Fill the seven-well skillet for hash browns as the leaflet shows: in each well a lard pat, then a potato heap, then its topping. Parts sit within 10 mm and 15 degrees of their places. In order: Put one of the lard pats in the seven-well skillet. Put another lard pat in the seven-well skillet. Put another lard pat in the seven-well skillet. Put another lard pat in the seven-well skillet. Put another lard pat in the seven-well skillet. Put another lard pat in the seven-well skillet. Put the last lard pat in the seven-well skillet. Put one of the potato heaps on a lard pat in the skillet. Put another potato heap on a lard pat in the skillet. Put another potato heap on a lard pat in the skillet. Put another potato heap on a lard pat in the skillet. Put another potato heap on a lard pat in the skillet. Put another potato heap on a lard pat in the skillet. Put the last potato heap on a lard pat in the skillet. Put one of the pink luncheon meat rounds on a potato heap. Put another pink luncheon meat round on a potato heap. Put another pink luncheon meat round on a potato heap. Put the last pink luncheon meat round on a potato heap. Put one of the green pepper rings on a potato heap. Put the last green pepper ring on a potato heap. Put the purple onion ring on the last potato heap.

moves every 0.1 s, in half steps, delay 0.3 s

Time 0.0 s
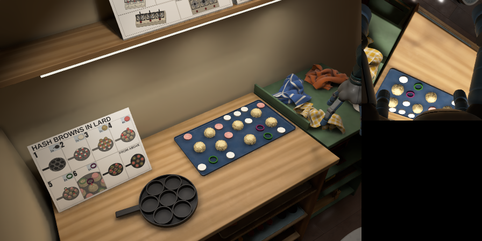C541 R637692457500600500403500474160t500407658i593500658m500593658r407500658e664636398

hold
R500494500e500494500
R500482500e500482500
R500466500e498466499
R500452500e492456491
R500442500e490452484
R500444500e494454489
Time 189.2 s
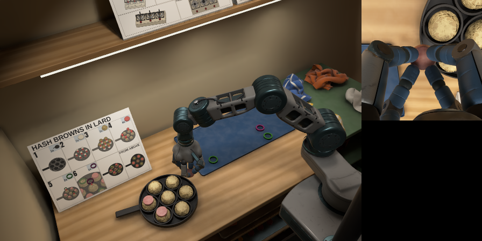C541 R483727429500600500404500529021t500480658i523500658m500520658r482500657e552640430

R497504492e498500497
Re500500500
hold
hold
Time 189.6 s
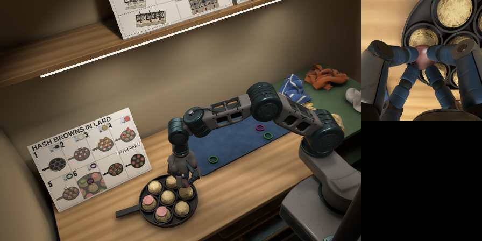C541 R479729420500600500404500529021t500480658i523500658m500520658r482500657e548642425

R500514500
R500526500
R500530500
R502528499
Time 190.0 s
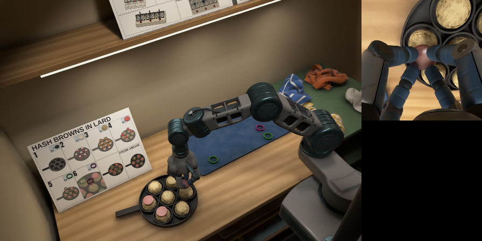C541 R479729420500600500404500529021t500480658i523500658m500520658r482500657e548642425

R502522499
R500512500
R498504501t500503498i494500497m500494497r505500497
Rt500499499i498500499m500500499r498500499
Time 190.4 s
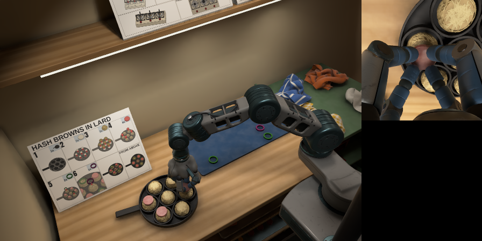C541 R479735420500600500404500529021t500480658i523500658m500520658r482500657e547644425

Rt500495500i502500500m500504500r494500500
Rr493500501
Rm500504500
Rr498500500
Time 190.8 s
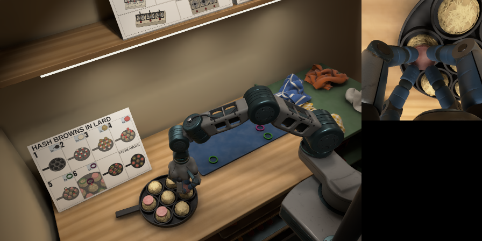C541 R479737420500600500404500529021t500480657i523500658m500520658r482500657e546645425

hold
hold
R500488500
R502476503
R511462512
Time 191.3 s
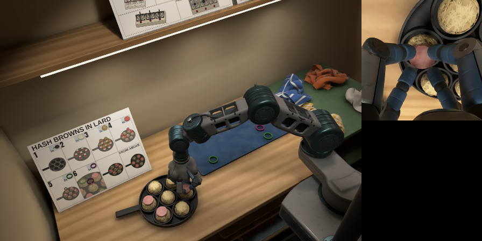C541 R479737420500600500404500529030t500475658i524500658m500525657r476500657e546645425

R523454528
R540460552
R555474573
R564484585
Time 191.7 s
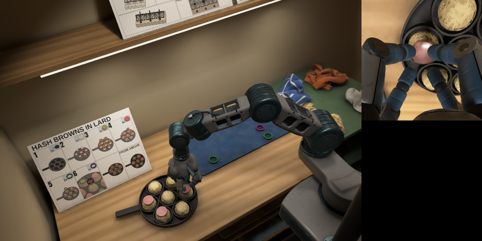C541 R480732421500600500404500529030t500475658i524500658m500525657r476500657e548643426

R565492586e556486541
R564496585
R566500585
R564500585
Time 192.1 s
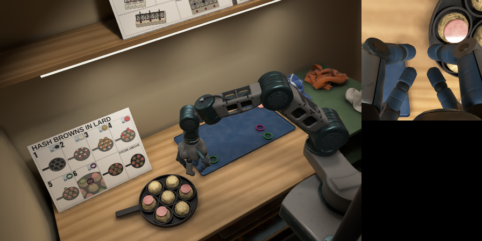C541 R491725435499600500404499529030t500475658i525500658m500525657r476500657e559636433

R562500586
R565500586
R565500586
R565498586
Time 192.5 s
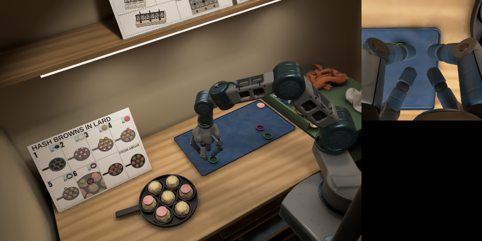C541 R505725454499600500404500529030t500475658i525500658m500525657r476500657e571634441

R562500586
R562500586e538506532
R563500588
R565498586
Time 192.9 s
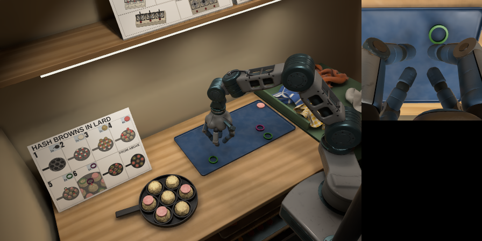C541 R519725472500600500404500529030t500475658i525500658m500525657r476500657e581632448

R564500585
R562500586
R562500586
R563500588
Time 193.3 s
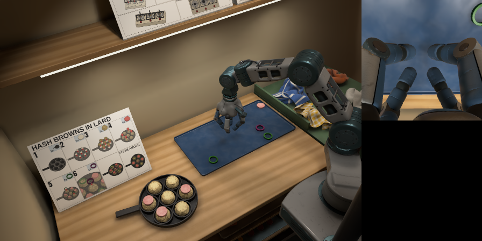C541 R532725491500600500404500529030t500475658i525500658m500525657r476500657e589633455

R563500588
R562500586
R562500586e522526541
R562500586e523532542
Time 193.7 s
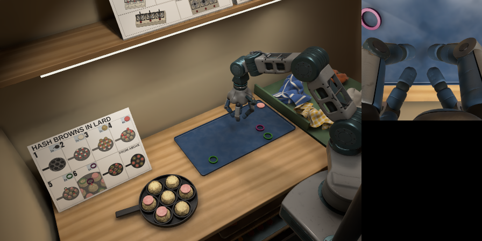C541 R546725510500600499404500529030t500475658i525500658m500525657r476500657e594635463

R563500588
R563500588
R558504584
R551508574
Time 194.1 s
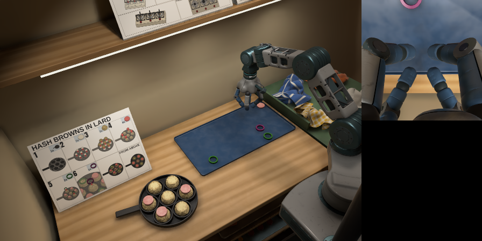C541 R560725528500600499404500529030t500475658i525500658m500525657r476500657e599640472

R543512560
R529514541
R516514525
R507508513
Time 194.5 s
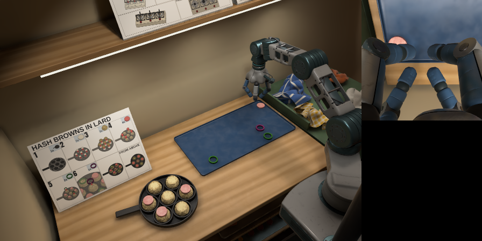C541 R572726546500600499404500529030t500475658i525500658m500525657r476500657e602648482

hold
hold
hold
R512518503
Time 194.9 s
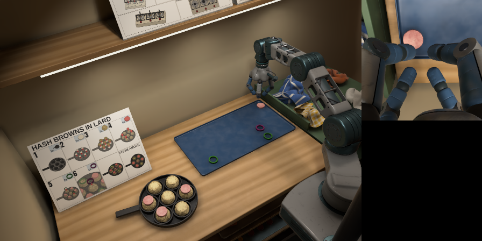C541 R577728553500600499404500529030t500475658i525500658m500525657r476500657e603652486

R522538506
R522554506
R515562504
R507560500
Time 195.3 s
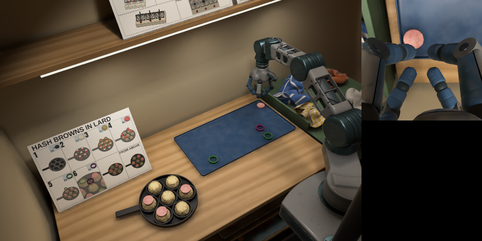C541 R578730553500600500404500529030t500475658i525500658m500525657r476500657e603653486

R503546500
R500530500
R500516500
R500506500
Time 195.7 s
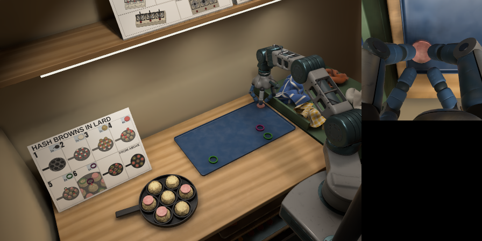C541 R581742554500600500404500529030t500475658i525500658m500525657r476500657e604657488

hold
hold
Rt500505500i494500500m500495500r505500500
hold
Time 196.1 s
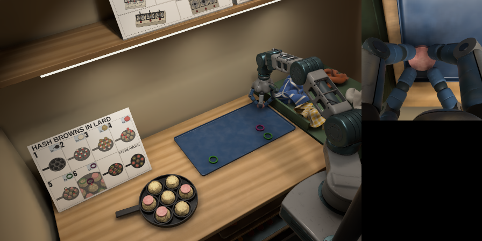C541 R581746554500600500404500529030t500475658i525500658m500525657r476500657e604659489

Rt500505500i494500500
Rt500506500i494500500m500495500r505500500
Rt500501500i499500500m500495500r500500499
Rt500503498i495500497m500496498r504500498
Rt500506497i490500495m500492496r509500496
